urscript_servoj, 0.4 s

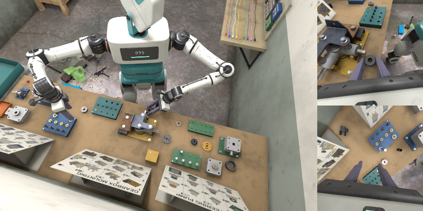R joints 90 75 -71 106 96 -108 104, 399 -401 213, 0 0 -100, -95 -32 0, 60. L joints 72 54 -102 128 75 -37 -16, 319 34 25, 2 -64 -77, -100 -3 0, 41. Torso joints 395. Base. Camera 853 30 1090, -47 6 -88, 8 100 2
servoj([1.5739, 1.3103, -1.2432, 1.8579, 1.6707, -1.8896, 1.8121]) # right
rq_move(135) # right
servoj([1.2502, 0.9380, -1.7784, 2.2304, 1.3057, -0.6489, -0.2745]) # left
rq_move(174) # left
set_torso([0.395])
set_base([0.000, 0.000, 0.0000])

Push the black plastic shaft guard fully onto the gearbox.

servoj([1.3425, 1.0247, -1.7179, 2.3414, 1.4234, -0.7313, -0.2768]) # left
rq_move(194) # left
set_base([0.000, 0.000, -0.0002])
